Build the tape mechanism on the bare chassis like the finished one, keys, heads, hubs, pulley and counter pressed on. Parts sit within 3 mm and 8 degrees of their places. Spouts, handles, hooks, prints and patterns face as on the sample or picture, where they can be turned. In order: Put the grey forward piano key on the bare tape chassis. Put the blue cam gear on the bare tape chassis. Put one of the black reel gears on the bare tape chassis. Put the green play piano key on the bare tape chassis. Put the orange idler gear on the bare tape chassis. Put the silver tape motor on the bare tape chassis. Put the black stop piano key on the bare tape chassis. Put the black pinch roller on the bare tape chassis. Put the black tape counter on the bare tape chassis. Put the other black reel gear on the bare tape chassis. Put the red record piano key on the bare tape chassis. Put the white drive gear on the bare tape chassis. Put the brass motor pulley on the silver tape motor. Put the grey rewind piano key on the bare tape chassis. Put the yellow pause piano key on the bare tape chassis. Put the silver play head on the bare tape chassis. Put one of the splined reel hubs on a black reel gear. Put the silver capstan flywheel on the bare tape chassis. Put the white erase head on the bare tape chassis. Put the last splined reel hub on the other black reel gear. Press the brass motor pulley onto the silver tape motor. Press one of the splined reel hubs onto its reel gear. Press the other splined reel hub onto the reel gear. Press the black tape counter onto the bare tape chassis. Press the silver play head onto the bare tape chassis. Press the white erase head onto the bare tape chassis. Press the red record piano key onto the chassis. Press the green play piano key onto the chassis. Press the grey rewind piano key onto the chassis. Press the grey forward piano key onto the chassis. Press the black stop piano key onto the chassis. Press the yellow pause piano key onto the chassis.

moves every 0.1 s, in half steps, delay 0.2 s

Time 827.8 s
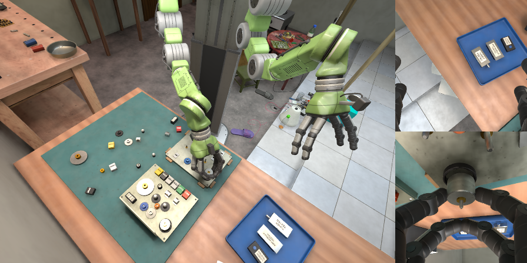C553 R528654320528584453586501551025t518480646i518521646m482505641r482495641e492608425 L596601316515577438403500477126t518574647i518426647m482426647r482574647e577605412

hold
hold
R496498501
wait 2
R499496503
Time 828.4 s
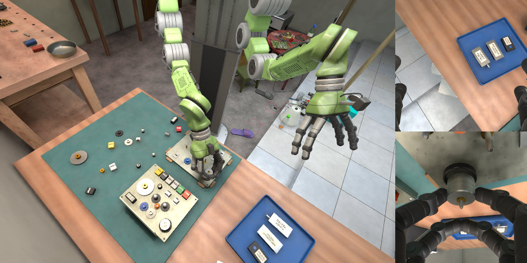C553 R528654320528584453586501551025t518480646i518521646m482505641r482495641e492608425 L596601316514577438403500477126t518574647i518426647m482426647r482574647e577605412

hold
hold
R499500503
R499502503502500499500
R498504501
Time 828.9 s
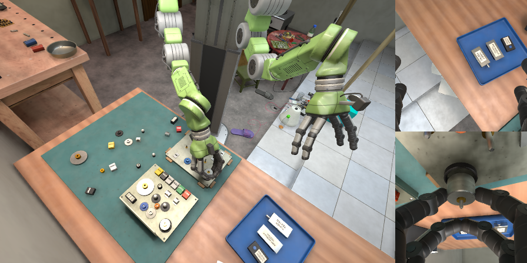C553 R528654320528584453586501551025t518480646i518521646m482505641r482495641e492608425 L596601316514577438403500477126t518574647i518426647m482426647r482574647e577605412

R500504500
R501508502
R499510504
hold
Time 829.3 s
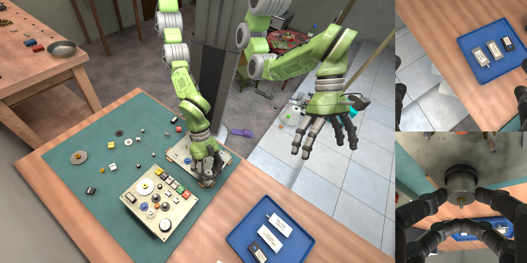C553 R528655320528584453586500551025t518480646i518521646m482505641r482495641e492608424 L596601316514577438403500477126t518574647i518426647m482426647r482574647e577605412

hold
hold
R499500503
Rt500517493i500475490m500490495r500510495
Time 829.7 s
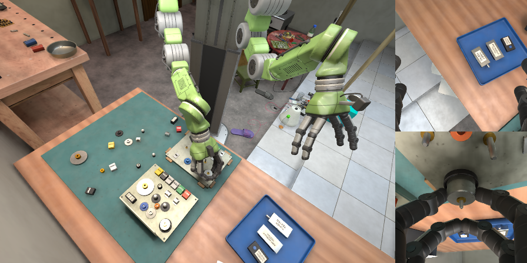C553 R528657320528584454586500551025t518480646i518521646m482505641r482495641e492608424 L596601316514577438403500477126t518574647i518426647m482426647r482574647e577605412

Rt500506499i500491498m500496499r500504499
Rt500499500i500501500m500501500r500499500
Rt500499500i500501500m500501500r500499500
Rt500498500i500501500m500502500r500498500
Rt500498500i500502500m500502500r500498500
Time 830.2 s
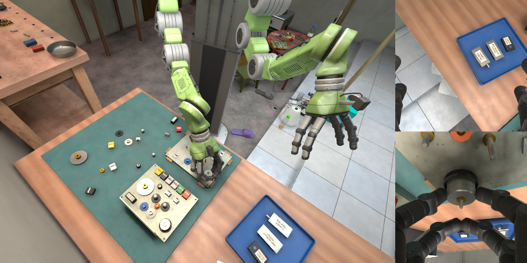C553 R527657320528584454586500551029t518478647i518523646m482507641r482493641e492608424 L596601316514577438403500477126t518574647i518426647m482426647r482574647e577605412

Rt500495500i500505500m500508501r500492501
Rt500495500i500506500m500514503r500486503
Rt500497500i500503500m500515504r500485504
Ri500499500m500512504r500489504
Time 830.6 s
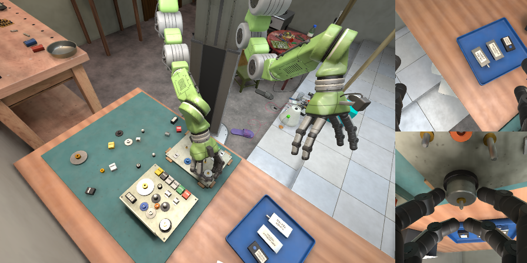C553 R528657320528584454586500551038t518473647i518527647m482514643r482486643e492608424 L596601316514577438403500477126t518574647i518426647m482426647r482574647e577605412

R499494503i500499500r500493502
R499480503i500499500m500504501
R494464502
R469462496498506501500
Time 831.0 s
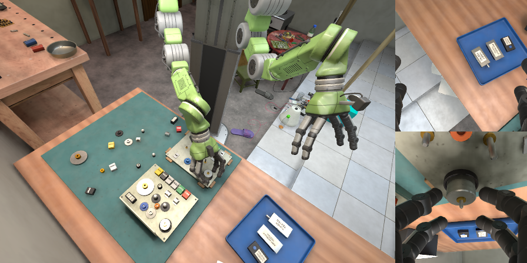C553 R527656320528584454586500551039t518472647i518527647m482526646r482474646e492608424 L596601316514577438403500477126t518574647i518426647m482426647r482574647e577605412

R437472491500514500500r500499500
R409486488500520500500
R393496486500522500500
R388502483500522500500
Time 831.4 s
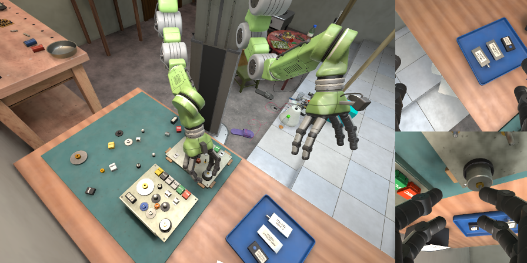C553 R516650318524584451590500544039t518472647i518527647m482527646r482473646e488607424 L596601316514577438403500477126t518574647i518426647m482426647r482574647e577605412

R387498481500522500500
R388500483500524500500
R388500485498524501500
R388502485499524503500
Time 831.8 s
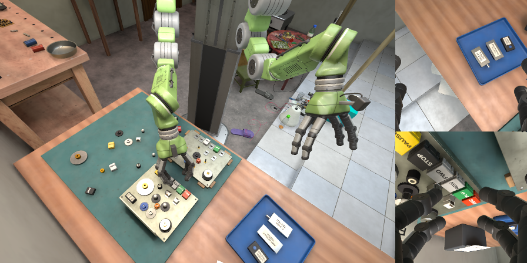C553 R493650314516584448596500529039t518472647i518527647m482527646r482473646e481607423 L596601316514577438403500477126t518574647i518426647m482426647r482574647e577605412

R388500485501524502500
R388500483500524500500
R388500483500524500500
R388500485498522501500
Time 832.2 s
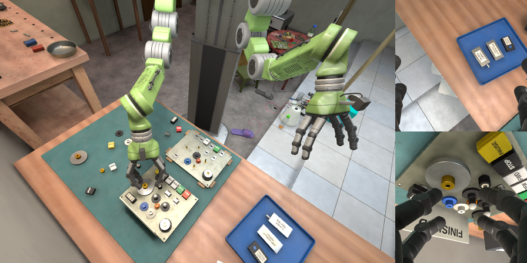C553 R470651310507584446599500513039t518472647i518527647m482527646r482473646e473605420 L596601316514577438403500477126t518574647i518426647m482426647r482574647e577605412

R388500485498522501500
R388500485500524500500
R388498485501524502500
R393502486499522503500
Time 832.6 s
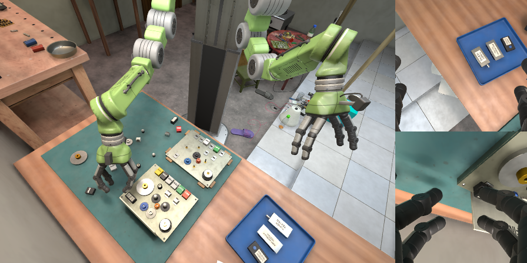C553 R446651306499584446600500497039t518472647i518527647m482527646r482473646e465601415 L596601316514577438403500477126t518574647i518426647m482426647r482574647e577605412

R404508488498520501500
R433516492498516501500
R463522498501510502500
R488518502
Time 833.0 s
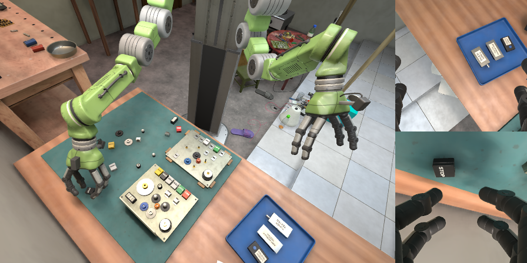C553 R427653303491584446598500483039t518472647i518527647m482527646r482473646e457595410 L596601316515577438403500477126t518574647i518426647m482426647r482574647e577605412

hold
hold
hold
hold
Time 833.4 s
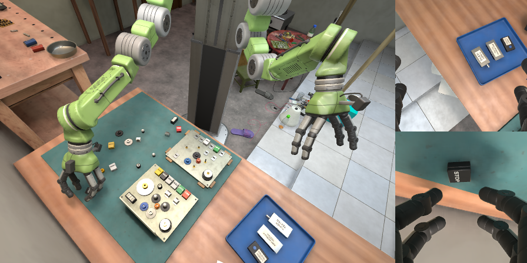C553 R425656303489584447598501481039t518472647i518527647m482527646r482473646e457594409 L596601316515577438403500477126t518574647i518426647m482426647r482574647e577605412

hold
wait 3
R502506506497498499500
R501516508497494499500
R500524511500492500500
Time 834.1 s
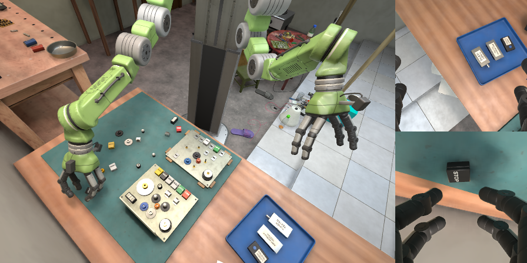C553 R425656303490584446598500481039t518472647i518527647m482527646r482473646e457595409 L596601316515577438403500477126t518574647i518426647m482426647r482574647e577605412

R497522510500494500500
R498518507500496500500
R501512504
R501506504
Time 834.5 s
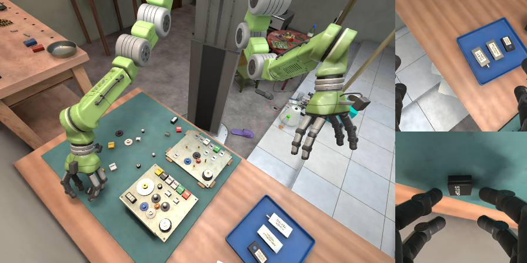C553 R425661304492584446599500486039t518472647i518527647m482527646r482473646e456596410 L596601316515577438403500477126t518574647i518426647m482426647r482574647e577605412

R501500504
hold
hold
Rt500503500i500497500m500498500r500502500
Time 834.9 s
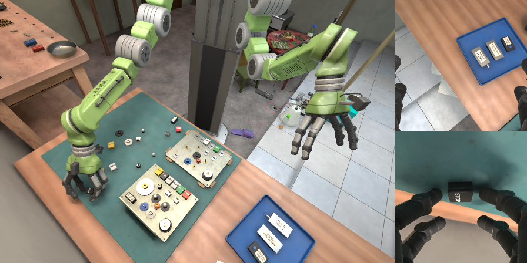C553 R425662304492584446599500486039t518472647i518527647m482527646r482473646e456597410 L596601316515577438403500477126t518574647i518426647m482426647r482574647e577605412

Rt500509500i500492500m500492500r500508500
Rt500512500i500488500m500488500r500511500
Rt500508500i500492500m500492500r500508500
Rt500507497i500489496m500490497r500510497
Rt500517492i500475488m500479490r500521490
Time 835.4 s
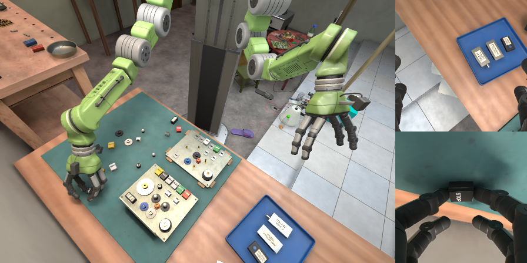C553 R425662304492584446599500486023t518481647i518520647m482517647r482482646e456596410 L596601316515577438403500477126t518574647i518426647m482426647r482574647e577605412

Rt500526486i500463479m500468481r500532481
Rt500527486i500463479m500473484r500527484
R501496504t500528486i500462479r500523487
R504482505500506500500
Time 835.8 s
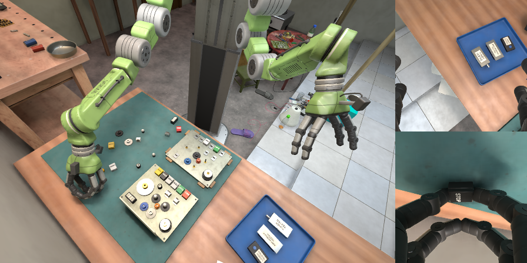C553 R425662304492584446599500486019t518483646i518518646m482505641r482495640e456597410 L596601316515577438403500477126t518574647i518426647m482426647r482574647e577605412

R512468510500514500500
R536462523500530500500i500461478m500477486
R563466539500544500500
R582474551500554500500
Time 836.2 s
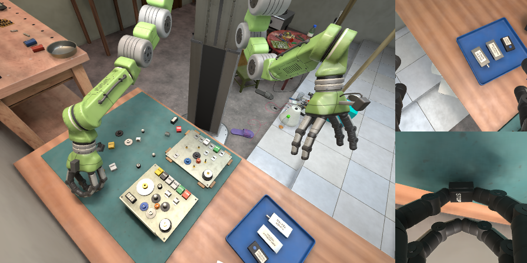C553 R428657306487584447597500476019t518483646i518518646m482505641r482495641e460599413 L596601316515577438403500477126t518574647i518426647m482426647r482574647e577605412

R589482557500558500500
R591492559500558500500
R591496557500558500500
R591498557500558500500
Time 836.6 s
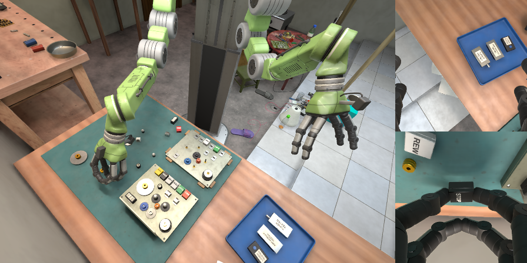C553 R445653317468584456581500441019t518483646i518518646m482505641r482495641e474605421 L596601316515577438403500477126t518574647i518426647m482426647r482574647e577605412

R591498557500560500500
R594500560502560499500
R594498560502560499500
R594498560502558499500
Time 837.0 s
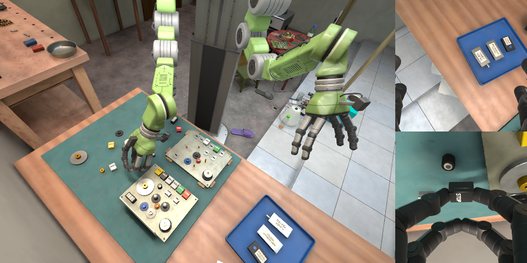C553 R463653329453584472550499413019t518483646i518518646m482505641r482495641e485604423 L596601316515577438403500477126t518574647i518426647m482426647r482574647e577605412

R594498560502558499500
R594498560502558499500
R594498560502560499500
R594498560502560499500
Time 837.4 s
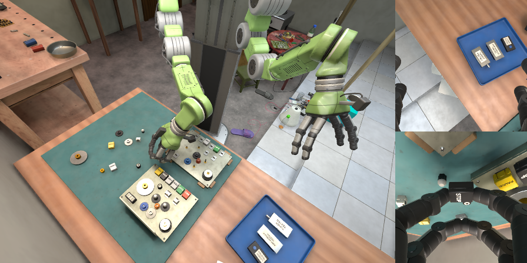C553 R483653341446584493511499401019t518483646i518518646m482505641r482495641e496597420 L596601316515577438403500477126t518574647i518426647m482426647r482574647e577605412

R594496560501560497500
R595496562501560497500
R592496560502558499500
R589498557502554499500
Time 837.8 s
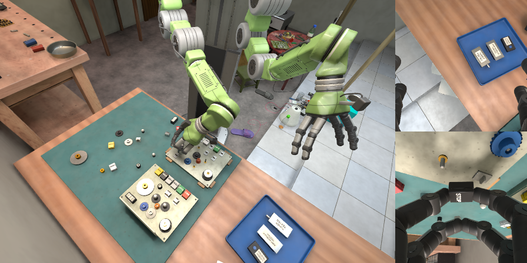C553 R502652353448584516470499405019t518483646i518518646m482505641r482495641e505585414 L596601316515577438403500477126t518574647i518426647m482426647r482574647e577605412

R578500551501550497500
R553508536501536497500
R529516521501520497500
R509512512500508500500
